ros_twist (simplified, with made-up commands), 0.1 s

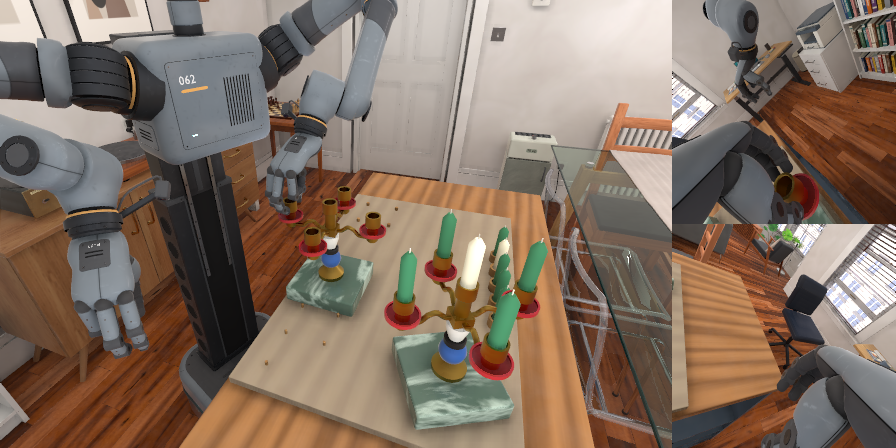R 418 -365 180, 0 1 -100, 88 -47 -1, 49, tips 16 14 123, 27 80 125, 6 80 124, -13 40 67. L 362 -22 218, 1 0 -100, -17 99 -1, 33, tips 17 -22 123, 26 -71 124, 6 -72 125, -13 -40 66. Base. Camera 869 -441 567, -57 63 -53, 75 67 -1

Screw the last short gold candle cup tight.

right_twist: {linear: {x: 0.000, y: 0.000, z: 0.000}, angular: {x: 0.00, y: 0.00, z: 0.00}}
right_gripper: {position: 0.049}
right_thumb: {thumb_x: 0.000, thumb_y: 0.000, thumb_z: 0.000}
right_index: {index_x: 0.000, index_y: 0.000, index_z: 0.000}
right_middle: {middle_x: 0.000, middle_y: 0.000, middle_z: 0.000}
right_ring: {ring_x: 0.000, ring_y: 0.000, ring_z: 0.000}
left_twist: {linear: {x: 0.000, y: 0.000, z: 0.000}, angular: {x: 0.00, y: 0.00, z: 0.00}}
left_gripper: {position: 0.033}
left_thumb: {thumb_x: 0.000, thumb_y: 0.000, thumb_z: 0.000}
left_index: {index_x: 0.000, index_y: 0.000, index_z: 0.000}
left_middle: {middle_x: 0.000, middle_y: 0.000, middle_z: 0.000}
left_ring: {ring_x: 0.000, ring_y: 0.000, ring_z: 0.000}
cmd_vel: {linear: {x: 0.000, y: 0.000}, angular: {z: 0.00}}
